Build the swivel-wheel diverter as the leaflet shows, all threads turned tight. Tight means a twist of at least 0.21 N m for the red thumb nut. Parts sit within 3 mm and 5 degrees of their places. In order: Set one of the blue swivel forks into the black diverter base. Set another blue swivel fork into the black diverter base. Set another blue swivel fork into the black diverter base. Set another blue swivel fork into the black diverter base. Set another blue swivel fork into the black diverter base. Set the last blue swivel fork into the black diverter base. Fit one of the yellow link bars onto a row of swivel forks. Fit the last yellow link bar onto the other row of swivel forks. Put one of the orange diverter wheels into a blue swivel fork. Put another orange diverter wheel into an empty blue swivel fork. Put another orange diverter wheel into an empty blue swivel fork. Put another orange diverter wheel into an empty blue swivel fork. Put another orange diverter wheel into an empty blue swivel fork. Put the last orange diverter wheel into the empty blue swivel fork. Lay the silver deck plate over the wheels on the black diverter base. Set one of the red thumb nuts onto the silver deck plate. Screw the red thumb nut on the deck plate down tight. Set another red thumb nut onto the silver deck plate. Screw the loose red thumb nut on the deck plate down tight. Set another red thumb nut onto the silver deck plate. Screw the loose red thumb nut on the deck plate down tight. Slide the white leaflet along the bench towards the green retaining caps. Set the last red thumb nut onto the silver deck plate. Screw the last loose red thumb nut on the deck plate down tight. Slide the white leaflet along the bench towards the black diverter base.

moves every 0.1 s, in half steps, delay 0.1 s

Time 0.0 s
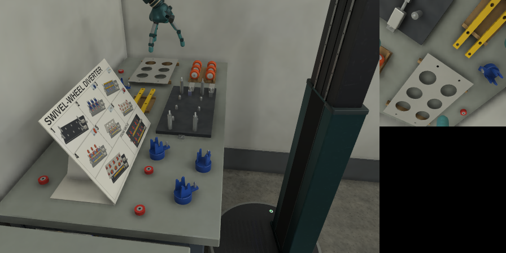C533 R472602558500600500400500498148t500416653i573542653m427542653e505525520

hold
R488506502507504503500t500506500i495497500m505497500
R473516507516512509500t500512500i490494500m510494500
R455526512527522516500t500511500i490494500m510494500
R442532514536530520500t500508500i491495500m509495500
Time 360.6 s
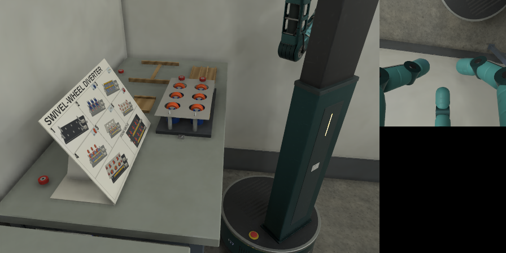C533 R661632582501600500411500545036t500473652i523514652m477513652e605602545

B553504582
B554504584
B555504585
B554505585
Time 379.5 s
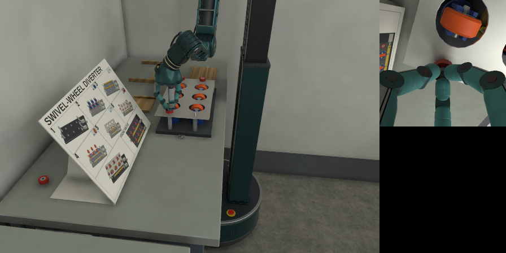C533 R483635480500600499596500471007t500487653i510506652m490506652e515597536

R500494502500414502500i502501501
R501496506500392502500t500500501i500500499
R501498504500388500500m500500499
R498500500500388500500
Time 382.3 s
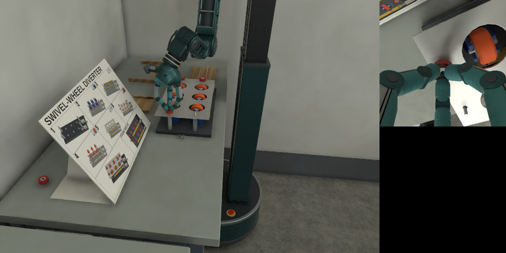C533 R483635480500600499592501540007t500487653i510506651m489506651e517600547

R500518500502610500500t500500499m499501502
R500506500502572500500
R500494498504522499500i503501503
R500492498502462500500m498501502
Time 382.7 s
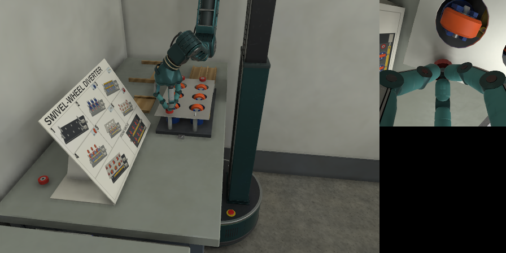C533 R483635480500600499596500471007t500487652i510506651m490506652e515598536

R500494500500414500500
R501496506500392502500t500500501i500500499m500500499
R501498506500388502500i499499499
R500500502500386500500
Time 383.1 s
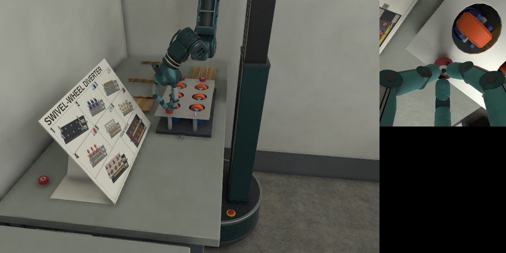C533 R483634480500600500598499520010t500487652i512507654m488507653e516600543

R498504498498394500500
R498514498498432500500
R500526500500482500500
R502522502500542500500
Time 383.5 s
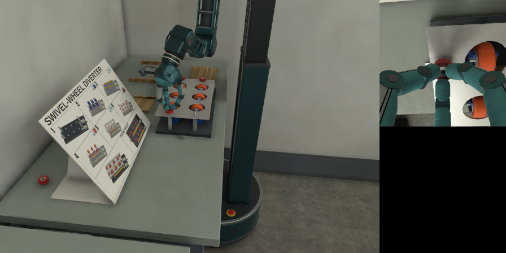C533 R483635480500600500562500578009t500487653i511506652m489507652e517601551

R502522502502588498500
R502522500502610498500m500500501
R502522498502616500500
R502522498502618500500m500500502
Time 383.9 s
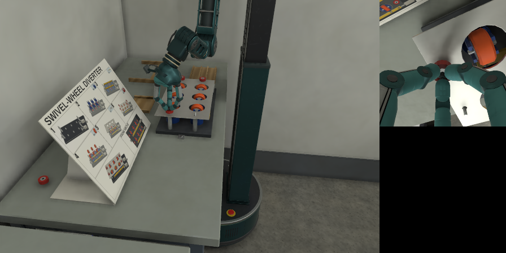C533 R483635481500600499592500540008t500487653i510506651m489506651e517600547

R500520498502610500500i502501502
R500520498502572500500
Rt500500499
hold
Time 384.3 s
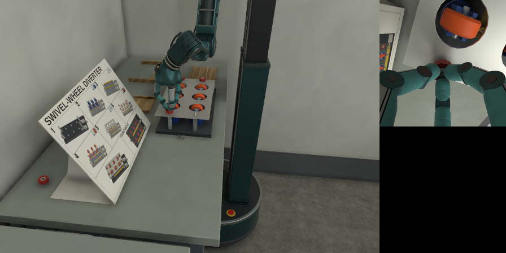C533 R483635480500600499596500471007t500487653i510506651m490506652e515597536

Rt500501499
R498518498i503502503m498501503
R498506498
R498494500502496502500m497502503
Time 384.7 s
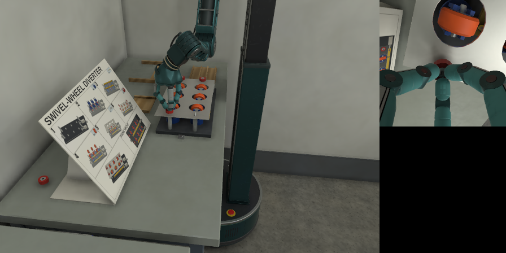C533 R483635480500600499595500469007t500486652i510506652m490506652e515597536

R500494500502458502500i504502502
R500496500500414500500i502501501
R501498504500392500500t500500501i499500499m500500499
R501498504500388500500m500500498
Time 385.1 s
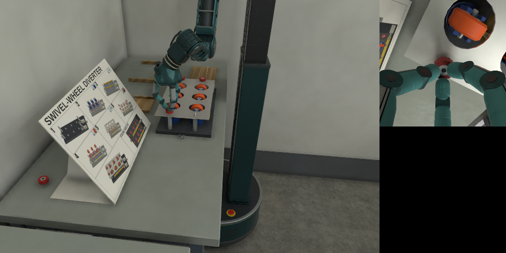C533 R483634480501600500600499499011t500487652i513508654m488507654e516599540

R500498502500388500500m501500498
R498502498498396500500i499499499
R498516498498432502500
R500528500498482500500
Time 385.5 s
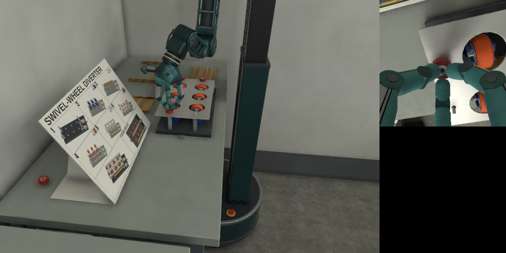C533 R483634480500600501570499571009t500487653i512507653m489506652e516601550

R502522502500542500500
R502522502502588498500m500500501
R500522500502610498500i501501502
R500522500502616498500
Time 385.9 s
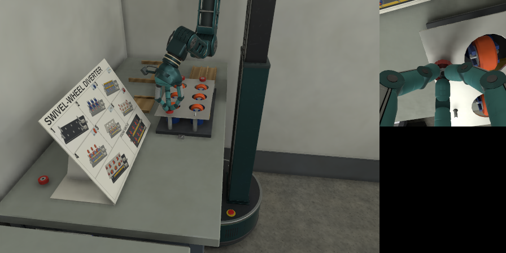C533 R483635480500600499582501557007t500487653i510506651m490506651e517601549

R500522500504616499500i502501502m499501502
R500518500504608499500t500500499
R500506500502572500500i502501502
R500494500502522500500i503502503m498501503
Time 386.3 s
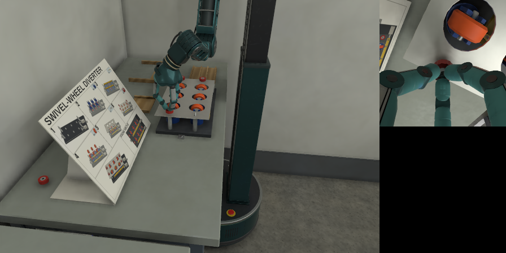C533 R483635480500600499598500481007t500487653i510506651m490506651e515598538

R500492500502462500500
R500494500502416502500
R501496504500392502500t500500501i499500499m500500499
R501498504498388500500
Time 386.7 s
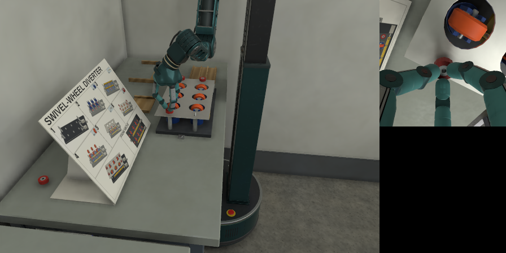C533 R483634480500600500600500499011t500487652i513507654m488507654e516599540

R500500502498388500500m501500499
R498504498500394500500
R498516498500432500500
R500526500498482500500
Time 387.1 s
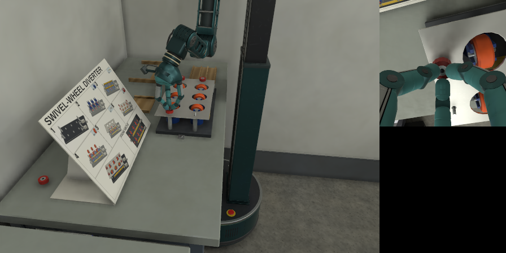C533 R483634480500600500570500571009t500487653i511507653m489507653e516601550

R501524504500542500500
R500524502502588500500
R500522500504610499500
R500522500504616499500
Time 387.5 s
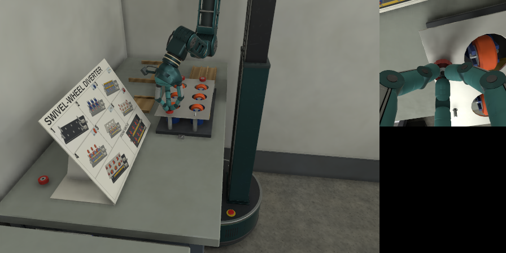C533 R483635480500600499582501557007t500487653i510506651m490506651e517601549

R500522500502618500500
R500518500502610500500i502501502m498501502
R500506500502570500500t500500499
R500494500502522500500
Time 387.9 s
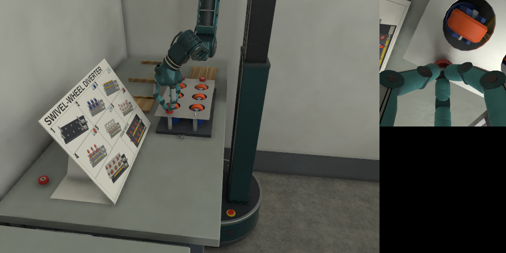C533 R483635480500600499598500480007t500487653i510506651m490506651e515598538

R500492500502462500500m497501502
R500494500502414502500
R501496504500392502500t500500501m500500499
R501498504498390500500i499500500
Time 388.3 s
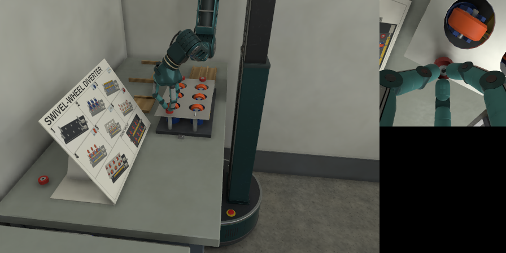C533 R483634480500600500600500500010t500487652i512507653m488507653e516599540

R498500502500388500500
R498504500500394500500i499500499
R498516498498432500500
R500526500498482500500
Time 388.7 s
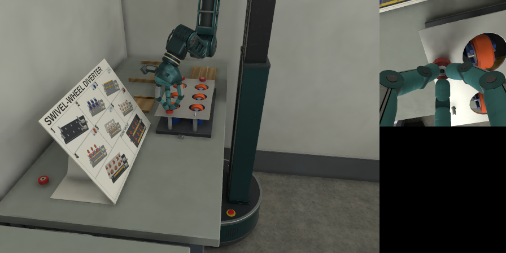C533 R483634480500600501570499571009t500487653i511506653m489507652e516601550

R502522502500542500500
R500522502502588500500m500500501
R500522500504610497500i501501502
R500522500504616497500i502501502m500500502
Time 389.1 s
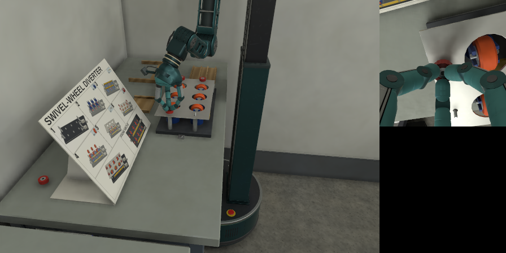C533 R483635480500600499582501557008t500487653i510506651m489506651e517601549

R500520500502618500500
R500518500502610500500i502501503
R500506500502570500500m499501503
R500494500504522499500i503502503
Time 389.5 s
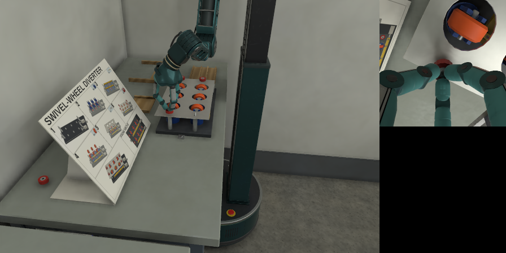C533 R483635480500600498598500480007t500487653i510506651m490506652e515598538

R500492500502462502500m498501502
R500496500500416502500
R503498504500392500500i500500499m500500499
R501498504500388500500i499499499
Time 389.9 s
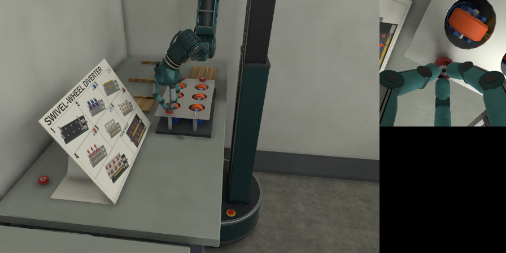C533 R483634480500600500600500500010t500487653i512507654m489507654e516599540

R498498502500388502500i499499499
R498502500498396502500m500500499
R498516498498434500500
R500528500500482500500
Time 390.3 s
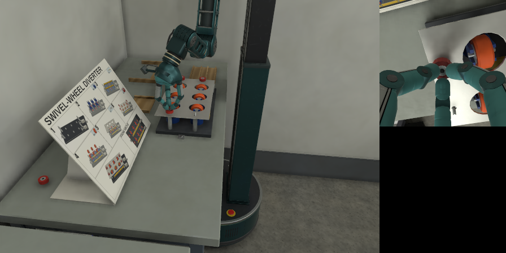C533 R483634480500600500570500571009t500487653i511507653m489506653e517601550

R502524502500540500500
R502522502502586498500
R500522500502610498500
R500522500502616498500i502501502m499501502
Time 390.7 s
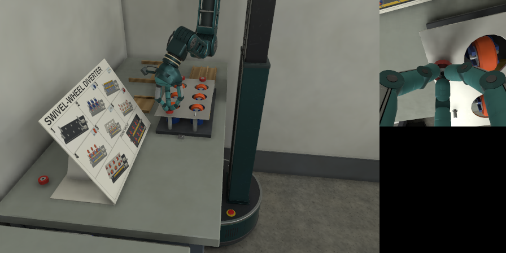C533 R483635480499600499582501557007t500487653i510506651m490506651e517601549

R500522498502618500500
R500518498502610500500i502501502
R500506498502572500500i503502502m498501502
R500494498504522499500i503502503
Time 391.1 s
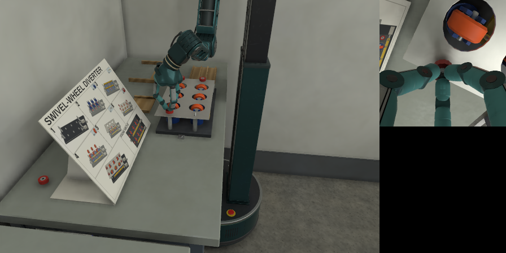C533 R483635480500600499598500480007t500487653i510506651m490506651e515598538

R500492498502462500500t500500499m497502502
R500494500500416500500
R501496506500392502500i499500499m500500499
R501498506500388502500
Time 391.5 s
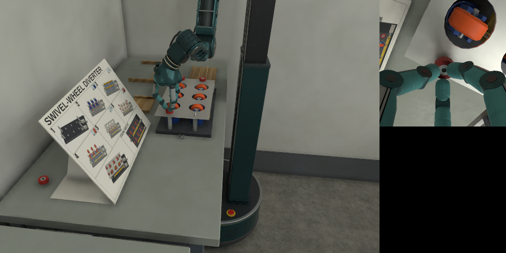C533 R483634480501600500600499499011t500487652i513507654m488507653e516599540

R500500502500386500500t500500501
R498504498498396500500
R498516498498434500500
R500526500500482500500
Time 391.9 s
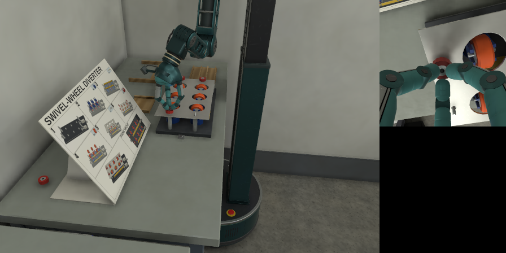C533 R483634480500600500570500571009t500487653i511507653m489507652e517601550

R502522502500540500500
R502522502502586498500i500500501m500500501
R500522500502610498500
R502522500502616498500m500500502
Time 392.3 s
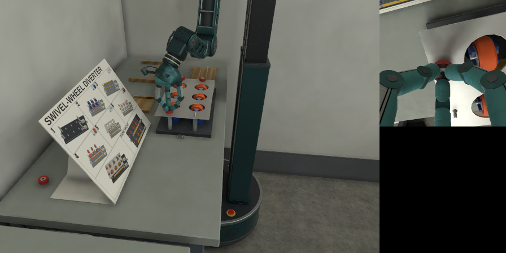C533 R483635480500600499582501557008t500487653i510506651m489506651e517601549

R502522500502618500500
R500522498502610500500i501501502
R500522498504572501500t500500499
hold
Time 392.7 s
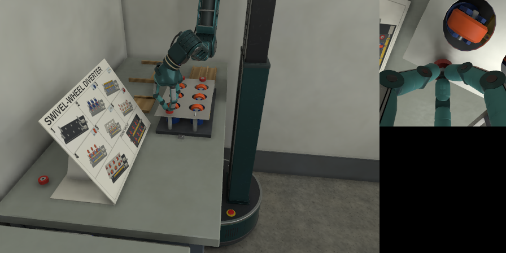C533 R483635480500600498598500480007t500487653i510506651m490506652e515598538

R498520500i502501503
Rt500501500i503502503m498501503
R498518500502504500500
R498508500t500502500i503502503m497502503
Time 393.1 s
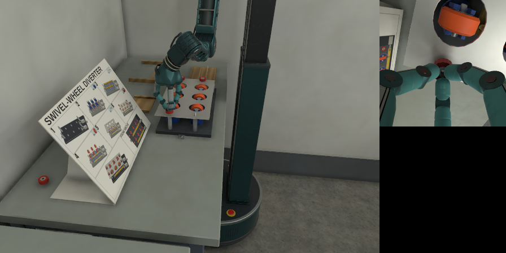C533 R483635480500600499595500469007t500486652i510506652m491505652e515597536

R498496500502494500500
R500494500502456500500i504502503
R500496502500416500500m497502502
R501498504500394502500t500499500i500500499m500500499
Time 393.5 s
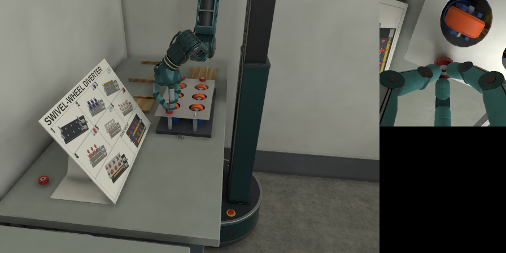C533 R483634480501600500599499490010t500488652i512507654m488507654e515598537

R501498506500388502500m501499498
R500500502500388500500i499499498
R498502498498396500500
R498516498498434500500
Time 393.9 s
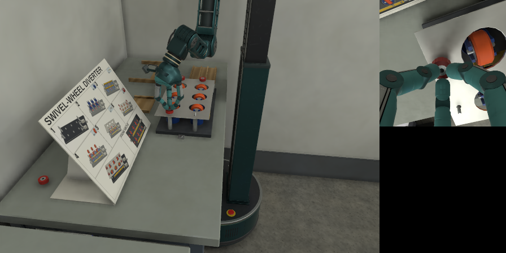C533 R483634480500600501577499564009t500487652i512507653m489506653e517601548

R498526500498482500500
R500524502500540500500
R500522502502586500500i500500501
R500522500504610497500
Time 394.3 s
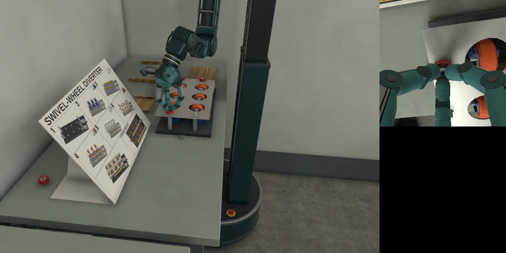C533 R483635480500600499577501564007t500487652i510506651m490506651e517601551

R500522498504616497500
R500522500502616500500m498501502
R500518500502608502500i502501503
R500506498502572502500i503502503m497501503
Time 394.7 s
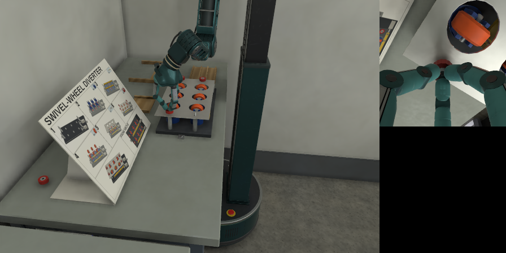C533 R483635480500600498599500489007t500487652i510506651m490506651e516599541

R498494498504522499500
R498492498502462500500i504502503
R500494500500416500500m497502502
R503498506500394502500i500500499m500500499
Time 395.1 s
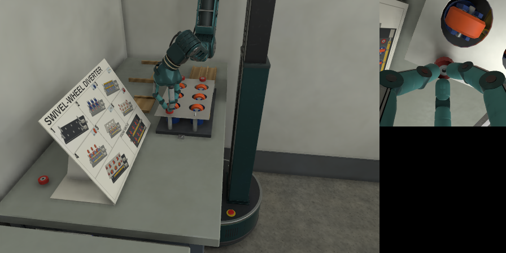C533 R483634480501600500599499490011t500487652i512507654m488507654e515598537

R501498506500390502500i499499498
R500500502500388500500m501499499
R498502498498396500500
R498516498498434500500
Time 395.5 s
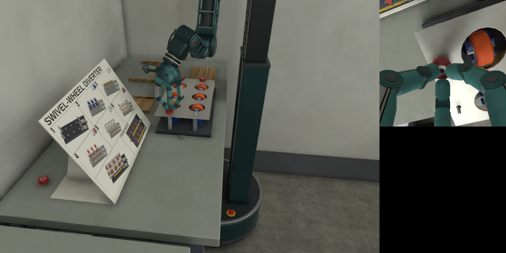C533 R483634480500600501576500564010t500487652i511507652m488507653e517601548

R498526500500482500500
R500524502500540500500
R500522502502588500500i500500501
R498522502504610497500
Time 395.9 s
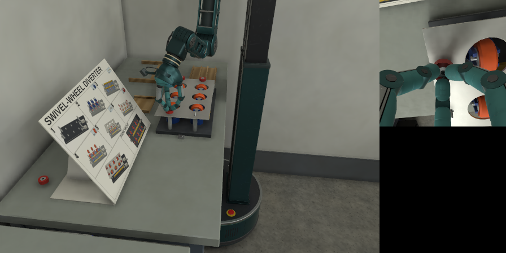C533 R483635480499600499577501564008t500487652i510506651m490506651e517601551

R498522500504616497500
R498522500502616500500t500501500i501501502m498501502
R498518500502608502500
R498506500504572501500i502501503
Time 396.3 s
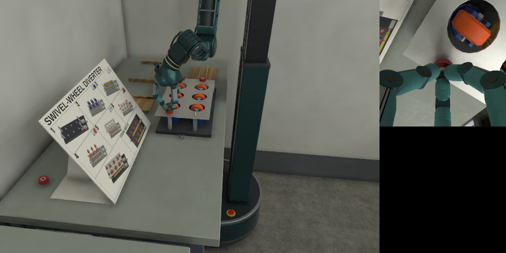C533 R483635480500600498599500489007t500487652i510506651m490506651e516599541

R498494500504522499500m497502503
R498492500502462500500i503502503
R500494502500416500500
R503498506500394500500i500500499m501500499
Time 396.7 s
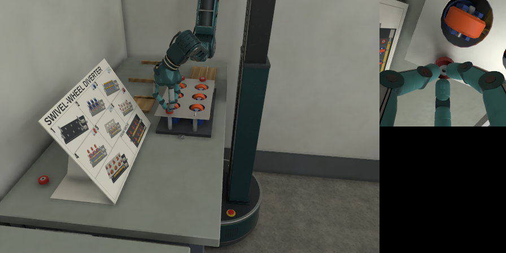C533 R483634480501600500599499489010t500487653i512507654m488507654e515598537

R503498506498388500500
R500500502498388500500
R498502498498396502500
R495516497498434502500
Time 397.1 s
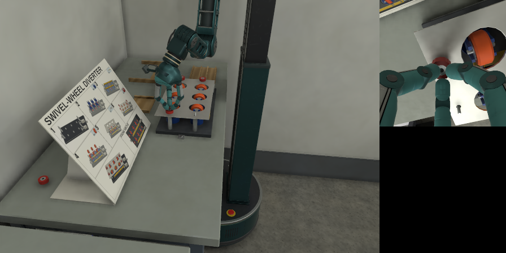C533 R483634481500600500577499564009t500487653i511507653m489507653e517601548

R498526500500482500500
R500524502502540500500
R500524502502588498500
R500522502502610498500
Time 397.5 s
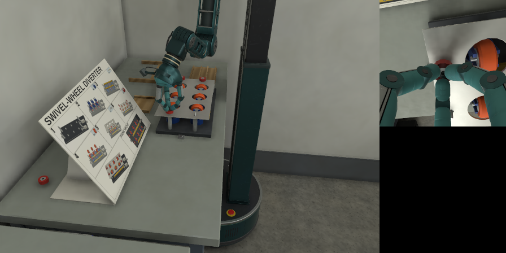C533 R483635480499600499577501564007t500487653i510506651m490506651e517601550

R500522500502616500500
R500522500504616499500
R500518500502608500500i502501502
R500506500502570500500i502501503m498501502
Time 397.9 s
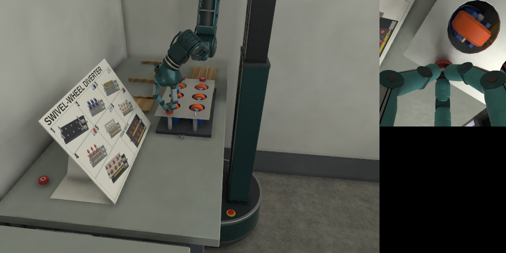C533 R483635480500600499599500489007t500487652i510506651m490506651e516599541

R500494500504522501500m498501503
R500492498502462502500i503502503
R502494500500416500500
R503498504500394500500i500500499m501500499
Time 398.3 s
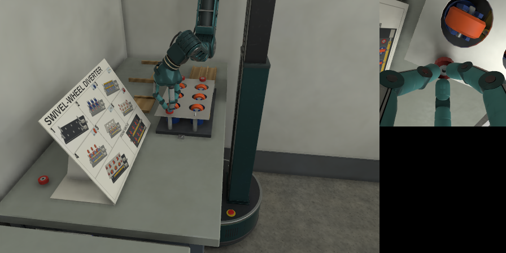C533 R483634480500600500599500490010t500487652i512507654m488507654e515598538

R501498506500388500500
R498500502500388500500
R498502498498396500500
R498516498498434502500
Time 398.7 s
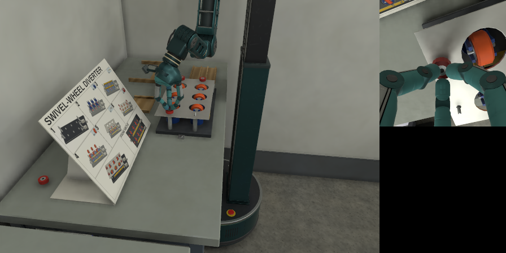C533 R483634480500600501577499564009t500487652i512507653m489507653e517601548

R500526500498482502500
R500524502500540500500
R500524502502586498500
R500522500504610497500i500500501
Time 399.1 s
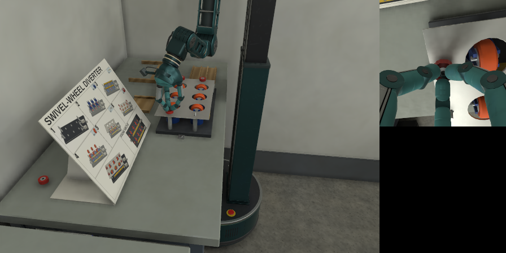C533 R483635480499600499577501564007t500487652i510506651m490506651e517601551

R500522500504616497500
R500522500502616500500i501501502
R500520500502608502500
R500506500502572502500m498501502
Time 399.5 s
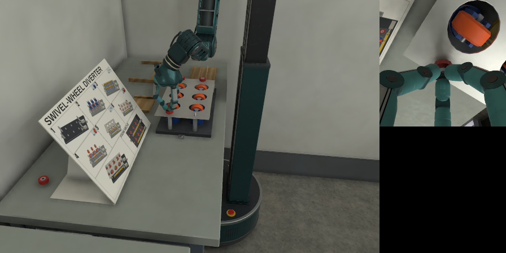C533 R483635480500600499599500489007t500488652i510506651m490506651e516599541

R500494500504522499500i502501503
R500492498502462500500m498501502
R500494500500416500500
R501498506500394500500i500500499m500500499
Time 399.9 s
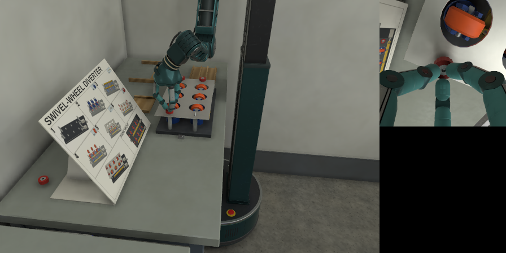C533 R483635480500600500599500490010t500487652i512507654m488507653e515598537

R501498506500390500500
R500500502498388500500
R498502498498396502500
R498516498498434502500
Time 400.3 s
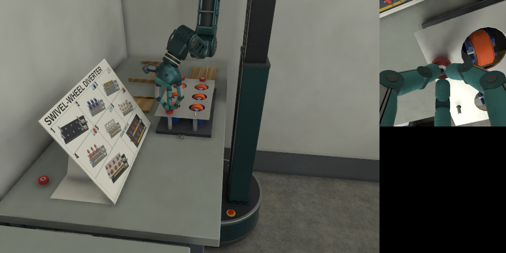C533 R483634481500600500577499564009t500487652i511507653m489507652e517601548

R498526500500482500500
R500522502500540498500
R500522502502586498500i500500501m500500501
R502522500502610498500
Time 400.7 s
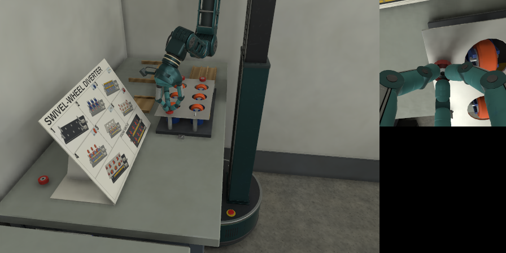C533 R483635480500600499577501564008t500487653i510506651m489507651e517601551

R502522498502616500500
R502522498502616500500i501501502m500500502
R500522498502608500500
R500522498504572499500i502501503
